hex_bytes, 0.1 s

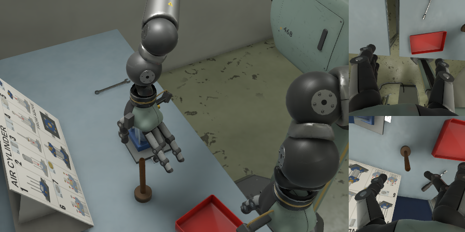R -53 790 648, -4 99 -13, 80 -5 -59, 84, tips 0 -55 145, 23 102 129, 0 46 147, -23 102 129. L 193 656 336, 0 100 0, -47 0 88, 126, tips 0 76 145, 23 -74 147, 0 -74 147, -23 -74 147. Base. Camera 996, 3 72 69, 100 -4 0

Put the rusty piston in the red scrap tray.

7F880B8318008008007B580081F8008008008008007D4802800800800800800800800800800000800800800800800800800800800800800800800800800
